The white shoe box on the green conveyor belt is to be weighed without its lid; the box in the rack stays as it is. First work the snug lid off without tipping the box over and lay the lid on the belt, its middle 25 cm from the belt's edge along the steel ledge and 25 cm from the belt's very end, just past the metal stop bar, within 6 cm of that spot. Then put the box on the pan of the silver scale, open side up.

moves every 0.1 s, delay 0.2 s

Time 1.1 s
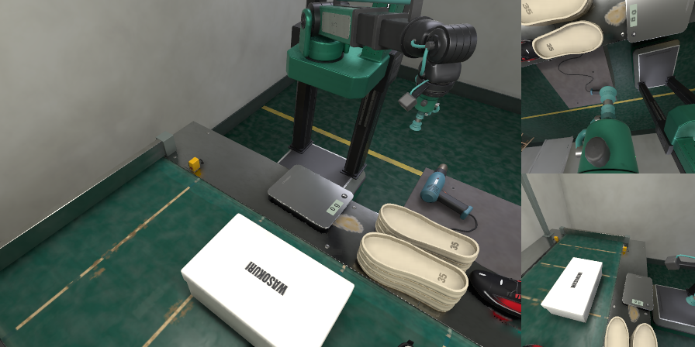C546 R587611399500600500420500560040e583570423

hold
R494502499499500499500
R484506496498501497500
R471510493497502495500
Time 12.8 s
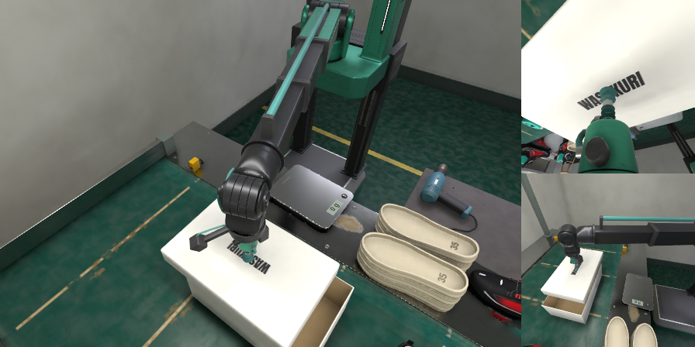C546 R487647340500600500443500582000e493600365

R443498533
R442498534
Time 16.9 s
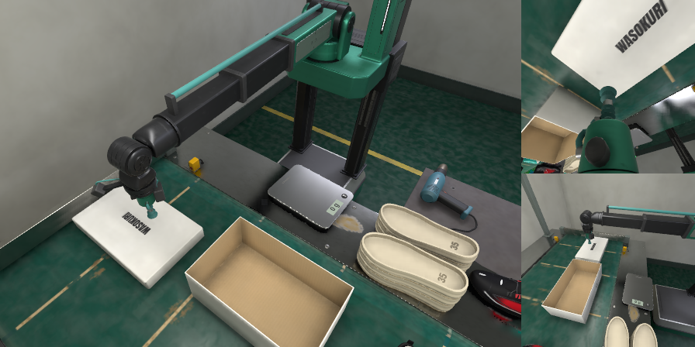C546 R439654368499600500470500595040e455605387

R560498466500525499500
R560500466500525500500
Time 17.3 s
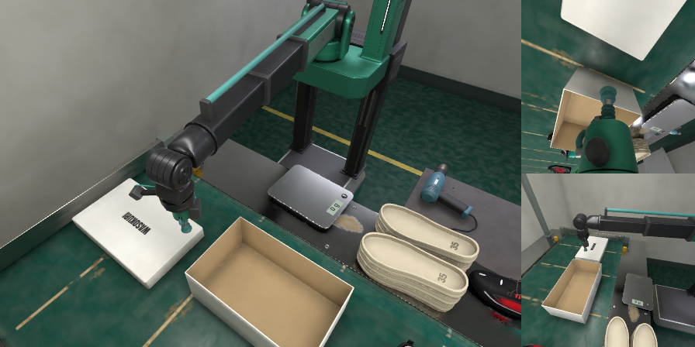C546 R463651354500600500505500600040e477604375

R559501465499519500500
R556505468500515500500
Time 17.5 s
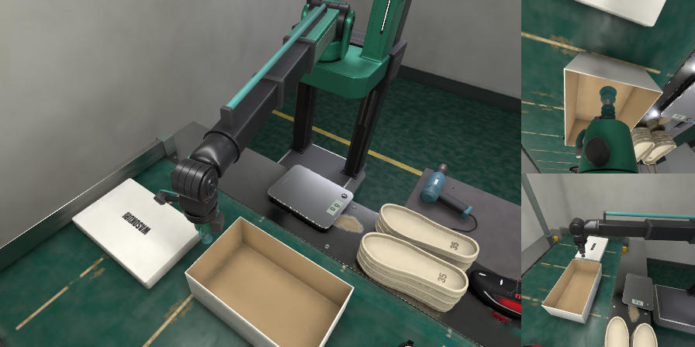C546 R475651347500600501520500598040e488604368

R550510471500510499500
R539513478500506499500
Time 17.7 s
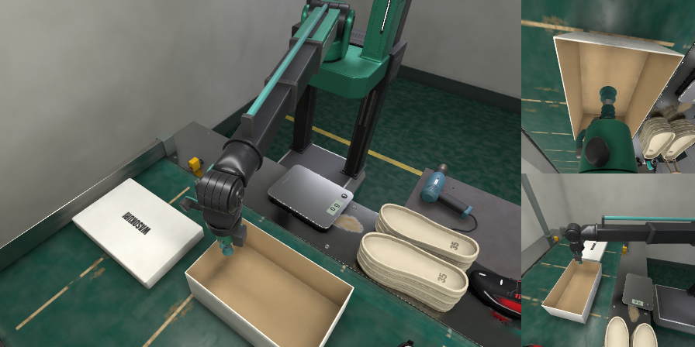C546 R487652340499600500533500594040e498604362

R527513484
R517510490
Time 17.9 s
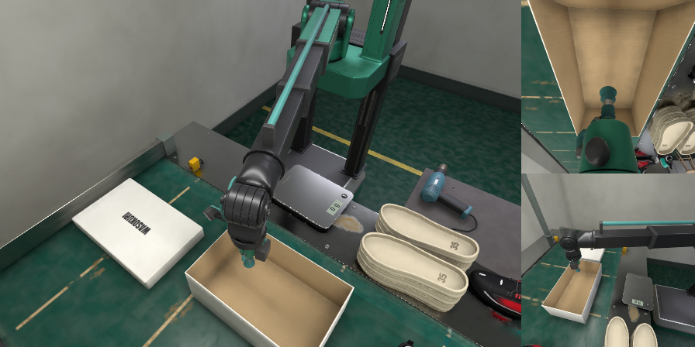C546 R499655333500600500539500592040e505607357

R506505496
hold
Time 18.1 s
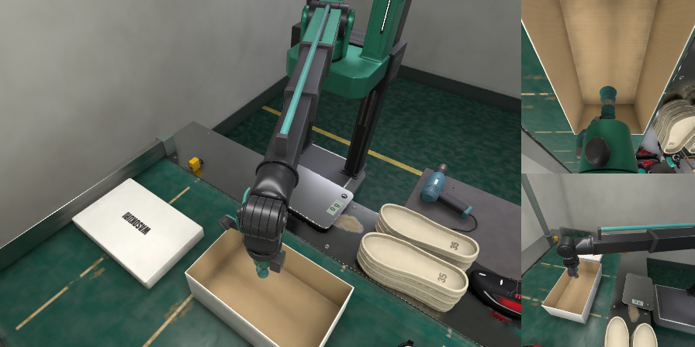C546 R502657331500600500540500592040e509609355

hold
hold
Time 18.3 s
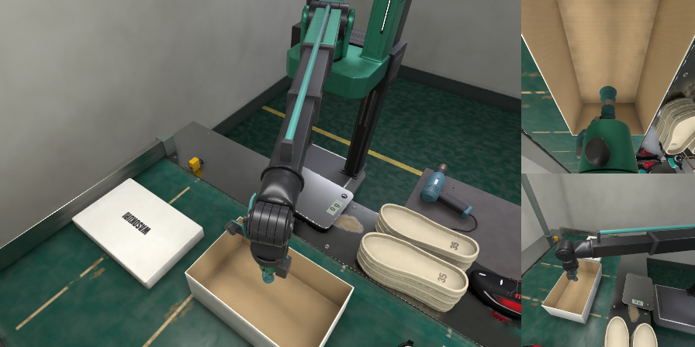C546 R503658331500600500540500592040e509609355

R500509500
R499519500
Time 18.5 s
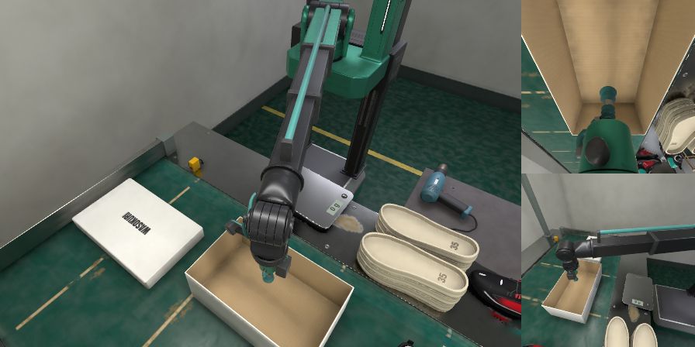C546 R503658331500600500540500592040e509609355

R499531500
R499537501
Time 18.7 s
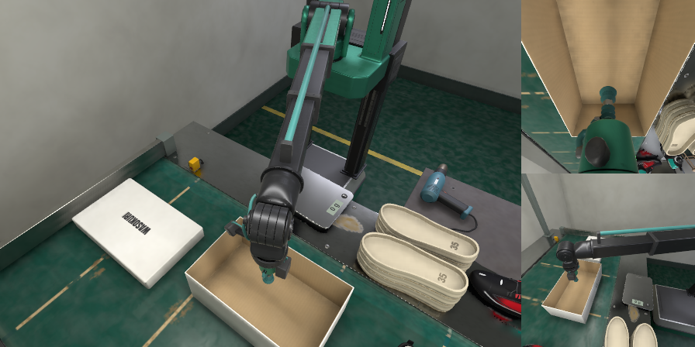C546 R503661331500600500540500592040e509612355

R499542501
R499543500
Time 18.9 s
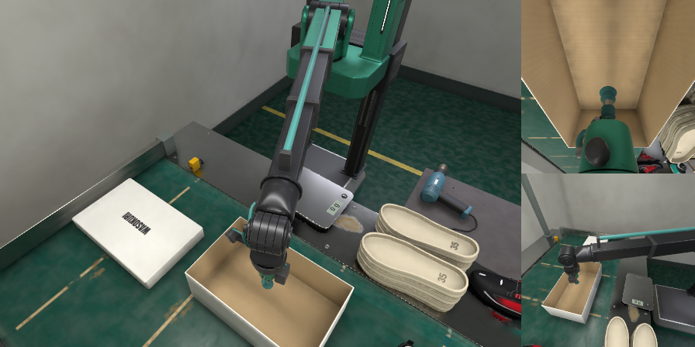C546 R503669331500600500540500592040e509619355

R500539500
R500531500500500500460
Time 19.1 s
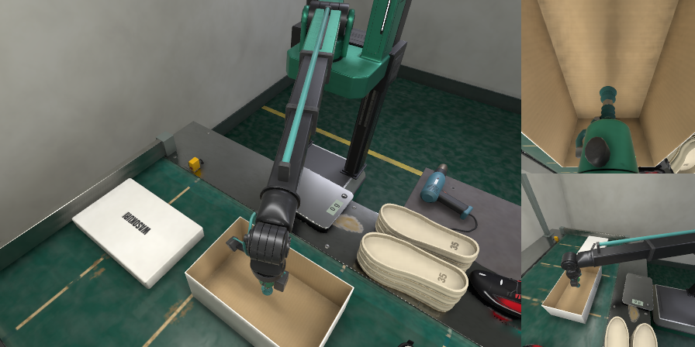C546 R503678331500600500540500592040e509627355

R500522501
R500515500
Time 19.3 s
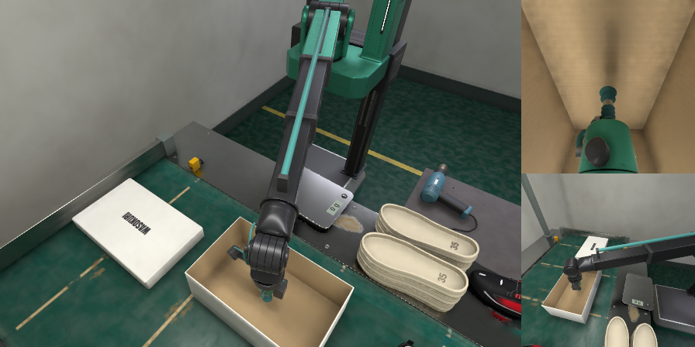C546 R503685331500600500540500592040e509633355

R500509500
R500505500
